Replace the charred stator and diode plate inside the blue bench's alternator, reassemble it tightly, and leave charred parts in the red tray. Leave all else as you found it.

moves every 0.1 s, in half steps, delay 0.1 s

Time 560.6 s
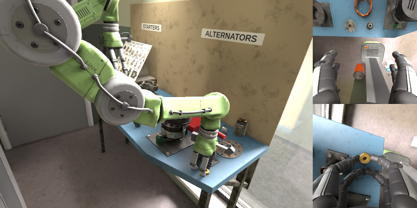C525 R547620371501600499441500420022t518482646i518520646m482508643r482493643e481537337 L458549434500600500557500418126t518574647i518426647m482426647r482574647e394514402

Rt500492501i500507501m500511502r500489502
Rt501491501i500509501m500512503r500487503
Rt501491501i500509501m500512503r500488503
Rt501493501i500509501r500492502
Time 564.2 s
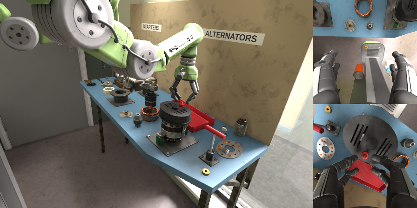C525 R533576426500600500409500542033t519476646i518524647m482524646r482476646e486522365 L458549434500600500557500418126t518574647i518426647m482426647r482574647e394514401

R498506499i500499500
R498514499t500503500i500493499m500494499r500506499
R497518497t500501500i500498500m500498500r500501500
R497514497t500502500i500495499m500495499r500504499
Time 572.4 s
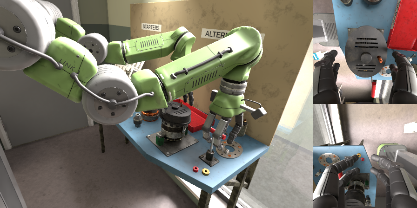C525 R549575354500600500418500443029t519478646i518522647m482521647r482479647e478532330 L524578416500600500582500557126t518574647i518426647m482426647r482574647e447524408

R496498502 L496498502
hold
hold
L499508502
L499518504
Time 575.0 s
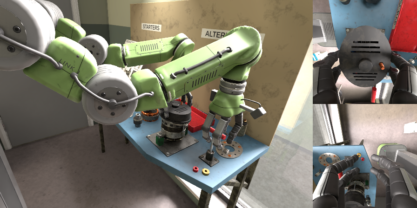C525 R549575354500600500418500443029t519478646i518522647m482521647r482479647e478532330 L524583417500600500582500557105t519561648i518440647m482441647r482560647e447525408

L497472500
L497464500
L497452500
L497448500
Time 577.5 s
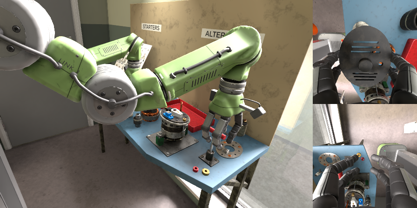C525 R549575354500600500418500443029t519478646i518522647m482521647r482479647e478532330 L475590461500600500582500557105t519561648i518440647m482441647r482560647e414536415

L431564560503500500500
L452578541
L475590521
L491578505
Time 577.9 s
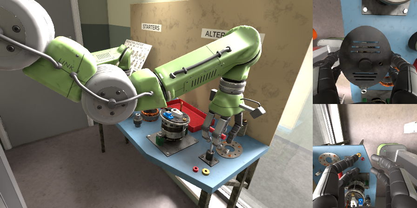C525 R549575354500600500418500443029t519478646i518522647m482521647r482479647e478532330 L463605471500600500582500557105t519561648i518440647m482441647r482560647e409539416

L498554499
L501534496t499479501i501537499m501536499r501461499
R498498499 L500524497
L500512497
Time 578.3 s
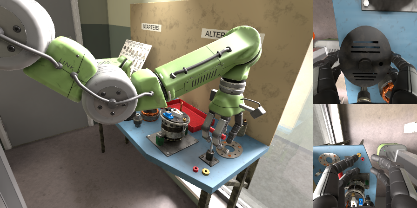C525 R549575354500600500418500443029t519478646i518522647m482521647r482479647e478532330 L462616472500600501582500557105t519561648i518440647m482441647r482560647e409541416

hold
hold
hold
R493498515t500501500i500497499m500497499r500502499 Lt500490502i500519502m500519502r500480502
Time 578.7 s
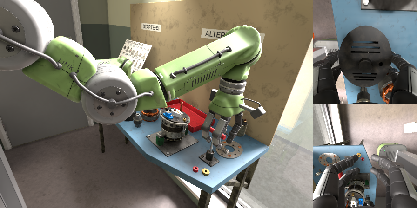C525 R549575354500600500418500443029t519478646i518522647m482521647r482479647e478532330 L462616472500600501582500557105t518561648i518440647m482441647r482560647e410541416

R487498531t500505499i500492498m500492498r500508498 L496504499t500500501i500500501m500500501r500500501
R476496556t500501500i500497500m500497500r500502500 L496502499t500501500i500499500m500499500r500501500
R467494577t500505499i500493498m500493498r500507498 Lt500501500i500499500m500499500r500501500
R461494593t500498501i500503501m500504501r500496501 Lt500501500i500499500m500499500r500501500
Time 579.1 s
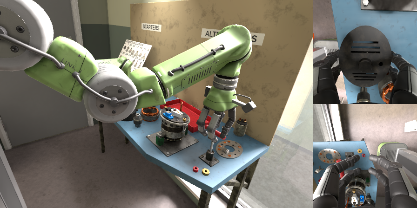C525 R546574363500600500418500443021t519481646i518518646m482517646r482483646e478532332 L462616472500600501582499557109t518563648i518438647m482439647r482562647e410541416

R459494599 Lt500502500i500498500m500498500r500502500
R458494600 Lt500508499i500491500m500491500r500509500
R459492599t500499500 Lt500511499i500490500m500489500r500510500
R459494599 Lt500508499i500492500
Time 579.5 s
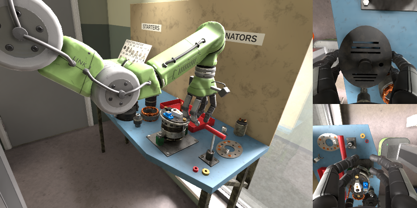C525 R537573383500600499418500443025t519479647i518520646m482520646r482480646e477532339 L462617472500600501582499557120t518569647i518432647m482433647r482568647e409541416

R460492600 L500494497t500503500
R459492601 L498484499i500499500m500499500
R460496597 L498472499t500499500
R465514583 L498460499
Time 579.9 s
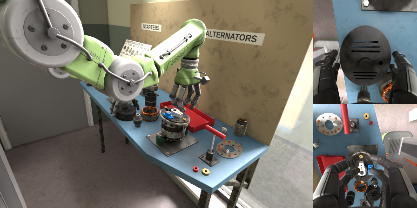C525 R529572405500600499418500443025t519479646i518520646m482520646r482479646e479530349 L462615472500600501582499557126t518574647i518427647m482426647r482574647e409541416

R472534565 L500448500
R483542536 L500432500
R495536512 L500414503
R500520497 L504402508
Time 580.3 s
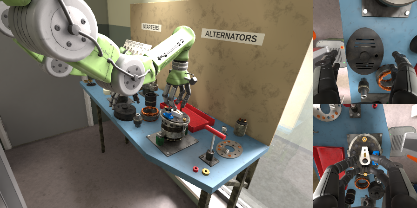C525 R524579417500600499418499443025t519479646i518520646m482520646r482479646e479530356 L462603472500600501582499557126t518574647i518427647m482426647r482574647e408539415

L506398515
R500500497 L507402519497500500500
L506412521
L504434517
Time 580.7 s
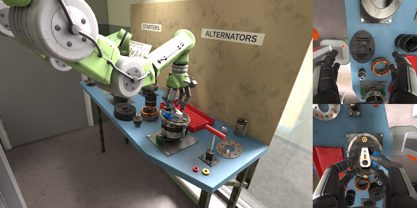C525 R525581416500600500418500443025t519479646i518520646m482520646r482479646e479531356 L463583476501600501582499557126t518574647i518427647m482426647r482574647e411535418

L502456510
L500478503
hold
hold
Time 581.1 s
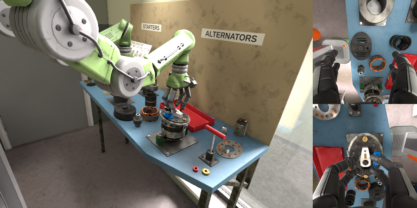C525 R525581417500600500418500443025t519479646i518520646m482520646r482479646e479531356 L464575478500600500582500557126t518574647i518427647m482426647r482574647e413530421

L500498497
hold
hold
R500498497 L500498497
R500498494 L501498496
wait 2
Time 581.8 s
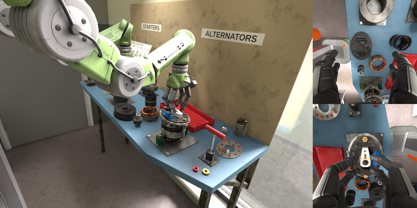C525 R525581416500600500418500443025t519479646i518520646m482520646r482479646e479531356 L464575478500600500582500557126t518574647i518427647m482426647r482574647e413530422

hold
R500508497
R500518497501502498500
R497522497
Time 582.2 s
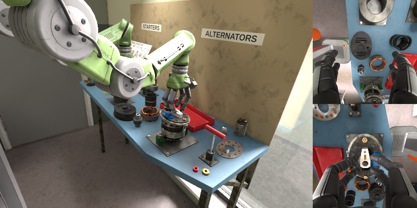C525 R525582416500600500418500443025t519479646i518520646m482520646r482479646e479531355 L464575477500600500582500557126t518574647i518427647m482426647r482574647e413530422

R498518499
hold
hold
hold
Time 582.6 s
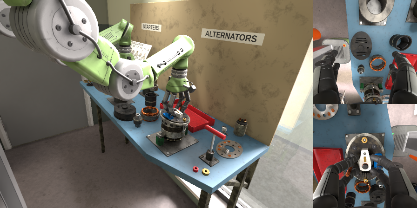C525 R525585416500600500418501443025t519479646i518520646m482520646r482479646e478532355 L464575478500600500582500557126t518574647i518427647m482426647r482574647e413530422

Rt500505500i500495500m500496500r500504500
hold
Rt500505500m500496500r500504500
R500500497t499500500i500501500m500496500r500504500
Rm500501500r500504500
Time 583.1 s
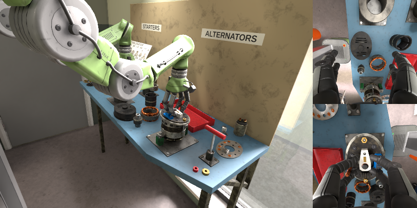C525 R525585416500600500418501443020t519482647i518518647m482517647r482483646e478532355 L464575477500600500582500557126t518574647i518427647m482426647r482574647e413530422

Rm500501500r500505500
Rt500506498i500491497m500493498r500506498
Rt500514495i500480493m500481493r500516493
Rt501520491i500470486m500471486r500526486
Rt500521490i500470485m500472485r500527485
R500494497t500515494i500479491m500482492r500518492
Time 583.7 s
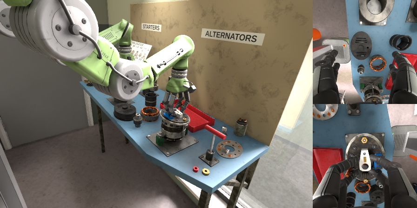C525 R525585416500600500418501443017t518484646i518517646m482514646r482487646e478532355 L464575478500600500582500557126t518574647i518427647m482426647r482574647e413530422

R500488497m500484493r500517493
R500480497
R500478497
R500476497t500517492i500476489m500481491r500520490
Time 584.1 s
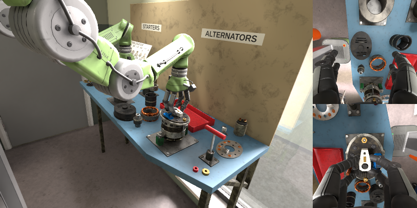C525 R525583416501600500418501443017t519484646i518517646m482514645r482487646e478532355 L464575478500600500582500557126t518574647i518427647m482426647r482574647e413530422

R500478497t500515494i500479491m500483493r500518492
R498482499t500516493i500478490m500482492
Rt499515494i500479491m500484493r500517493
hold
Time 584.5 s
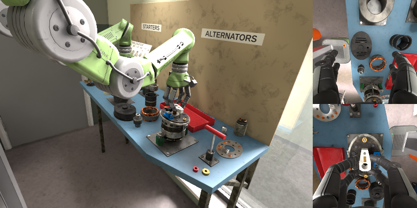C525 R525579416501600501418501443017t519484646i518517646m482513645r482487645e478531355 L464575477500600500582500557126t518574647i518427647m482426647r482574647e413530421

hold
R500484497
R501468493
R505460475
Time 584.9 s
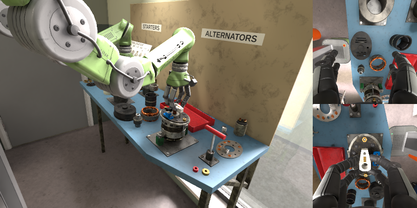C525 R525578416500600500418501443017t518484646i518517646m482514645r482487646e478530355 L464575477500600500582500557126t518574647i518427647m482426647r482574647e413530422

R513468453498498499500
R521496429t500516493i500477490m501482492r500518492
R528528414t500518492i501475488m501479490r501521490
R530550405t500520491i501472487m501477489r501523489
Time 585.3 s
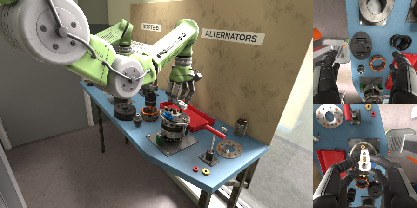C525 R527573408501600500418501443017t518484646i518517646m482514645r482487646e478530351 L464575478500600500582500557126t518574647i518427647m482426647r482574647e413530422

R529556409497500500500t500515494i501479491m501484493r501516493
R522572427i501479491m501484493r501516493
R516588450i501479491m501484493r501516493
R507602470t499516493i501477490m501482492r501517492
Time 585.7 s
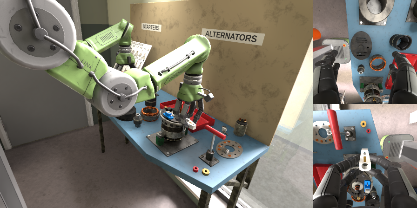C525 R533585390501600499418500443017t519484646i518517646m482514645r482487645e475536341 L464575477500600500582500557126t518574647i518427647m482426647r482574647e413530422

R505606481t499518492i501474489m501480491r501520491
R503602487t499520491i501472487m501477489r501523489
R501592490t500521490i501471485m501476488r501524488
R500568494i501471485m501476488r501524488
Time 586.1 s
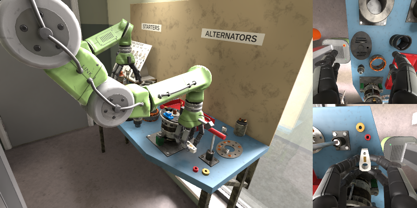C525 R535607385500600498418499443017t518484646i518517646m482513645r482487645e474540338 L464575477500600500582500557126t518574647i518427647m482426647r482574647e413530422

R500548497i501471485m501476488r501523488
R500530497
R498522499
Rt499518492i501474488m501480491r501520491
